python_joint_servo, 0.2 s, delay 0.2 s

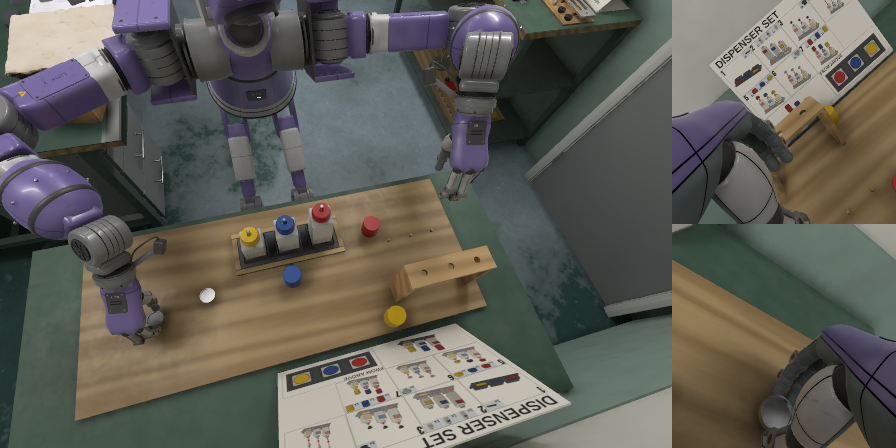R joints 130 65 -107 105 59 -58 61, 579 -313 38, 0 0 -100, 99 -17 0, 29, tips 15 21 125, 24 66 126, 7 65 126, -10 40 66. L joints 151 78 -91 111 91 -79 24, 492 322 240, 0 0 -100, -98 19 0, 50, tips 15 -14 124, 24 -79 125, 6 -79 125, -10 -40 66. Torso joints 347. Base. Camera 767 -14 766, -39 17 -90, 26 96 7
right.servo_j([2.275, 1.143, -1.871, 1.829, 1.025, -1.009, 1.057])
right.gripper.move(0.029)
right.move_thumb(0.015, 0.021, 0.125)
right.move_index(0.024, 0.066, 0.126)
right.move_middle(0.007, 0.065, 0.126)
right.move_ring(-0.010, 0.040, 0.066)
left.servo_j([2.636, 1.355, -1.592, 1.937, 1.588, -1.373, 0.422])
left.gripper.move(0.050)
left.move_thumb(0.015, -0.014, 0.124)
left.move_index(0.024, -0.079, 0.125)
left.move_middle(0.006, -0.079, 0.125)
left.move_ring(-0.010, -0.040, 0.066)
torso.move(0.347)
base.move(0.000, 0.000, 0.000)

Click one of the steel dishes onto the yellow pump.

right.servo_j([2.356, 1.116, -1.832, 1.971, 1.054, -1.169, 1.157])
right.gripper.move(0.003)
right.move_thumb(0.016, 0.038, 0.121)
right.move_index(0.023, 0.059, 0.124)
right.move_middle(0.006, 0.057, 0.123)
right.move_ring(-0.010, 0.040, 0.063)
left.servo_j([2.633, 1.357, -1.594, 1.938, 1.586, -1.370, 0.421])
left.move_thumb(0.016, -0.014, 0.124)
torso.move(0.348)
